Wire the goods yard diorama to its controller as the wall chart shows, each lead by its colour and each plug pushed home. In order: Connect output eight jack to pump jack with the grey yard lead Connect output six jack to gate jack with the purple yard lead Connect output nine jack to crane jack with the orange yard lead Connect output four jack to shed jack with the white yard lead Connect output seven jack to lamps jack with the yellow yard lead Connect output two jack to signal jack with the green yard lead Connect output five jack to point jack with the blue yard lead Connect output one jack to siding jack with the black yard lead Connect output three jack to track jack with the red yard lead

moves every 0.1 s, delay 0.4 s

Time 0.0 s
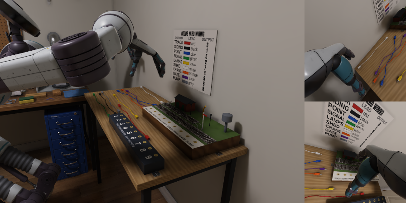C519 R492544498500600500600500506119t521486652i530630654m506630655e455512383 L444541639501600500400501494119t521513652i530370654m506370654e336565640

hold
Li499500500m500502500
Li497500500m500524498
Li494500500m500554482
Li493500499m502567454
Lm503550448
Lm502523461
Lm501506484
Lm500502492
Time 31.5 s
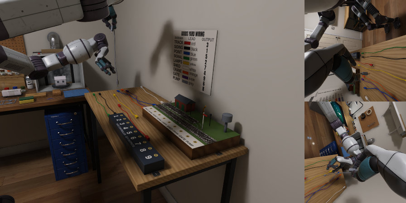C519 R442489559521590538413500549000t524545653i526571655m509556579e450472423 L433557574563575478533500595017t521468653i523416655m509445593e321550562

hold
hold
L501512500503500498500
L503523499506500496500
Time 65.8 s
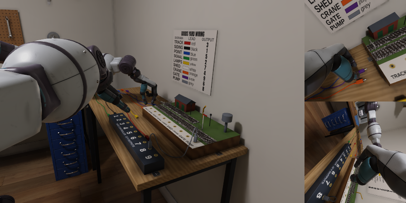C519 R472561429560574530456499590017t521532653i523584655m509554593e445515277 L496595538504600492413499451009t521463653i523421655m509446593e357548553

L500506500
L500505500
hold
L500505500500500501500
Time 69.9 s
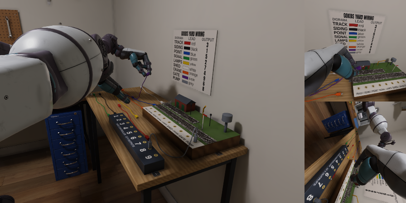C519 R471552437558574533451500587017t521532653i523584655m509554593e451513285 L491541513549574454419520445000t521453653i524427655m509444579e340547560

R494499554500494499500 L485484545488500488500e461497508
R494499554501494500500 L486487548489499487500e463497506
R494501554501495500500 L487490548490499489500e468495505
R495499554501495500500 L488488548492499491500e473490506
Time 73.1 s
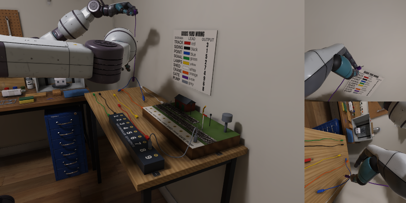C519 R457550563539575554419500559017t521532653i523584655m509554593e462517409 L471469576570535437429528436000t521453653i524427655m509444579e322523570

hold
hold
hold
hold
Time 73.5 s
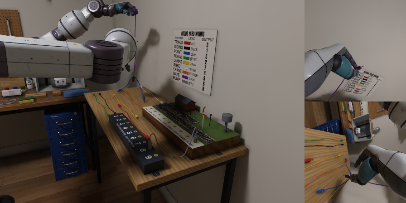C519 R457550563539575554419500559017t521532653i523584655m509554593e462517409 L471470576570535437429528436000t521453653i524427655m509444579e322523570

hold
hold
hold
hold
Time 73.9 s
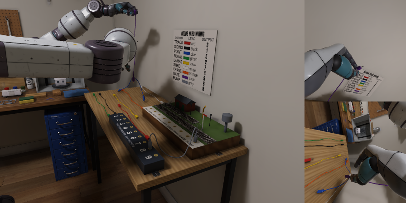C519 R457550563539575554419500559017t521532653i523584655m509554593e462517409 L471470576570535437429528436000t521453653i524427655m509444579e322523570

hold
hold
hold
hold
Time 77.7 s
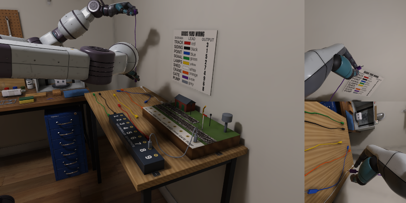C519 R470568580549571551428500569016t521532653i523584655m509554593e452523424 L471470576570535437429528436000t522453653i524427655m509444579e322523570

Rt500504500i501494500
Rt500504500i501494500
Rt500504500i501495500
Rt499504500i500495500
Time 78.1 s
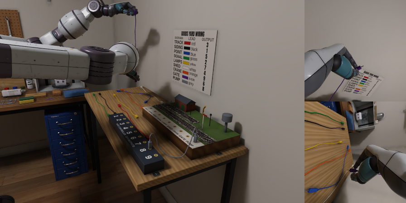C519 R471568579549571551428500569007t522538653i524577655m509554593e452523424 L471470576570535437429528436000t522453653i524427655m509444579e322523570

Rt500501500i500498500
Rt501508498i501491497m500500498
Rt502516494i503483493m500499496
Rt503522492i504479491
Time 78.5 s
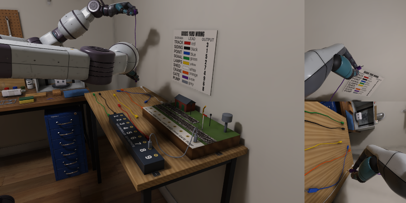C519 R471568579549571551428500569001t521542653i525572656m509554593e452523424 L471470576570535437429528436000t522453653i524427655m509444579e322523570

Rm500500496
Rt503522493i503479492m500500496
Rm500500496
Rm500500496
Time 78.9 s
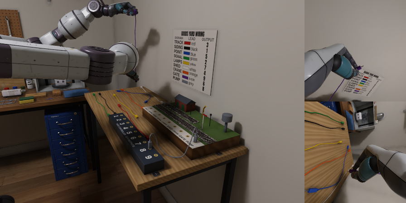C519 R471568579549571551428500569000t521543653i525569655m509554589e452523424 L471470576570535437429528436000t522453653i524427655m509444579e322523570

hold
R499499499m500500496 L499501501501501500500t504483494i503517494
R495493493499499500500 L493509506507503497500t505478492i504521492
R491487487498499501500t505521492m500500497 L488517511512506493500i504522492
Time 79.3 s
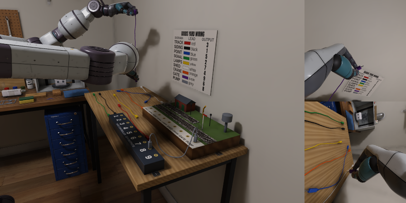C519 R471568579549571551428500569000t520544653i524569655m509554585e452523424 L471470576570535437429528436000t522453653i524427655m509444579e322523570

R490483484498498502500m500501498 L485522514514507491500
R489483485498498502500 L485522514515507491500
R490482485498498502500 L485522514515507491500
R488482484498498502500e510486487 L485522513515508491500
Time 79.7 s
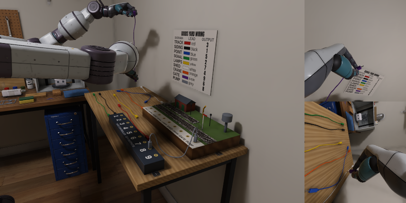C519 R469565577548572551427500569000t520544653i524569655m509554581e455521421 L468473578569538438427537442000t522453653i525427655m509444579e320527569

R489483484498498502500 L485523514515508491500
R489483484497498502500 L485523514515508491500
R489483484497497502500 L485523513515508491500
R489482485 L485523513515508491500
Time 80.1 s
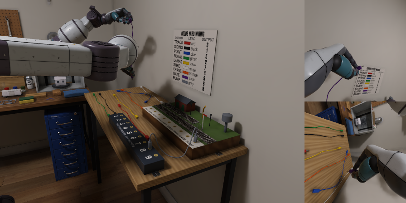C519 R464558570545574550425500567000t520544653i524569655m509555580e459516415 L461483584568543440429558460000t522453653i525427655m509444579e319536567

R489482485498498502500 L485523513515507492500e506511495
R489482484497498502500 L485523512515507492500e506508496
R489482485497498502500 L485523511516508491500e507507496
R489482486498498502500 L485525510516508492500e509508496
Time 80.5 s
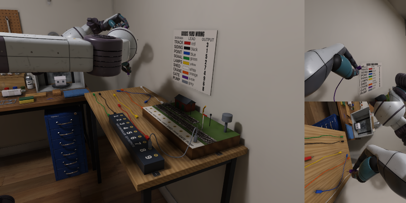C519 R459551563542576549423501564000t520544653i524569655m509555580e462512409 L455493590568547444435574482000t522453653i525427655m509444579e322545564

R490481487498498502500 L487526509515508492500e508507496
R489481487498498502500 L488527506515508492500
R490479488497498502500e502485495 L488527504515508491500
R490478489497498502500e502485494 L489528502515507491500
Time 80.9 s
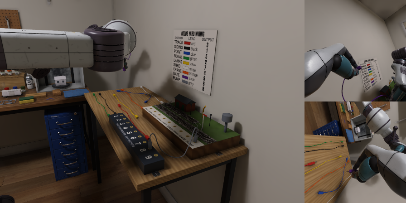C519 R454543556539579548422501562000t520544653i524569655m509555580e465507405 L448503595569551449444583506000t522453653i525427655m509444579e324549562

R490477490498498502500e501486498 L490529500515507491500
R490479492498498502500e501489497 L491531498515507491500
R492476494498498501500t506521493m500501499e499486502 L493529496515507490500
R492478495497498501500e498488503 L494531493514507490500
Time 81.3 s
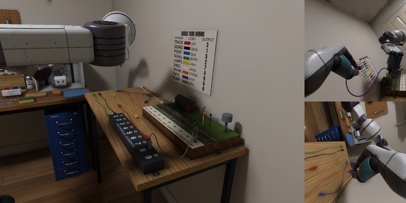C519 R450534551535581547420501560000t520544653i524569655m509555580e466501402 L443514597571552453457585530000t522453653i525427655m509444579e326553560

R493473498498498502500e497485505 L496529490514507490500
R493476499498498502500e497487505 L497530488514507490500
R494475502498498502500e495486510 L499528486515507490500
R496474504498498502500 L500527485515507490500
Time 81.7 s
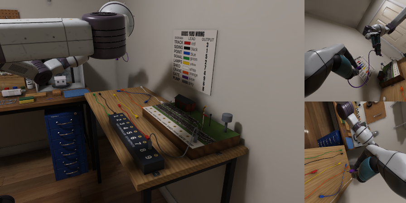C519 R446525548533583545418501557000t521544653i524569655m509556579e466496401 L440527596575551458473581552000t522453653i525427655m509444579e327557558

R497474507498498501500 L500526484514507490500
R497477508497498501500 L501527482514507490500
R498476510498498502500 L502525482514507490500
R499476510498498502500 L501525483514507490500
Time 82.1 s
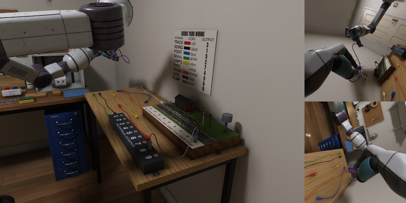C519 R443514548529585544416500555000t521543653i524569655m509556579e464490405 L440539590579548462491570570000t522453653i525427655m509444579e327563555

R499477510498498501500e488483518 L502526483514506490500
R499476511498498501500e487481517 L502526482514506490500e496511494
R499475511498499501500e486478515 L501525482514507490500
R499479511498499501500e485475516 L501528482514507490500
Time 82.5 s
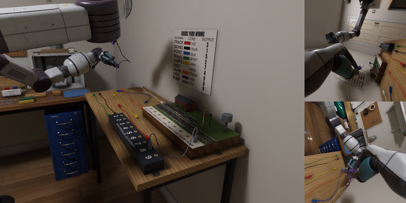C519 R442504552525587542415500552000t521543653i524569655m509556579e460486412 L440550583583543464508554584000t522453653i525427655m509444579e328569551

R499474511499498501500e484470513 L502521485514506490500
R499480508e486477512 L502523485512505492500t504483494i502517494
R499487505499499500500e490485506 L501512491507504495500t501494498i500506498
R500497502e495494504 L500506496t500501500i500499500
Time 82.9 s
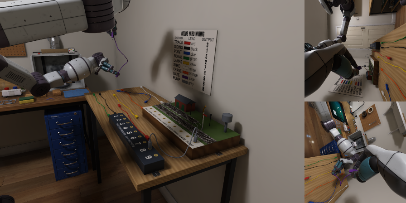C519 R442494557523589540413500550000t522543653i524569655m509556579e454476419 L442561575586538465523533592000t522453653i525427655m509444579e326574548

L500498500501500500500
L500501500t500501500
Li500499500
L500500500t501503500i500497500
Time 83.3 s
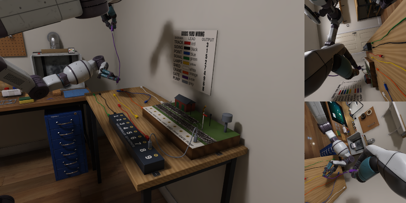C519 R441488559521590538412500548000t522543653i524569655m509556579e449469423 L442566571587535464530520593000t522454653i524426655m509444579e326576546

Lt500508499i499493499m500501504
Lt500512500i498491499m500502509
Lt499511500m500502509
Li499497500m500501509
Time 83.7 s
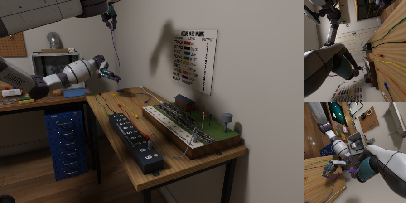C519 R441488559521590538412500548000t522543653i524569655m509556579e449469423 L442567571587535465530520593002t522456653i525424655m509444579e325576546

Lm500501504
L499499500t500501500m500500503
L493498503504501504500m500499503
L487495505508502509500
